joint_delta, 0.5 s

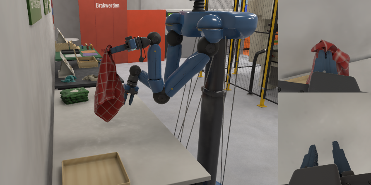R joints -12 -1 129 -3 -114 -80, 436 -152 190, 26 0 -97, 97 0 26, 32. L joints -18 35 143 -6 -103 -15, 565 84 583, 95 -20 -26, -27 -93 -25, 2. Torso joints 736. Base. Camera 830 1440 800, -27 -91 -31, -96 29 0

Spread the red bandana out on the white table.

R559495511593504516500 L499500500499500500499 B500500500
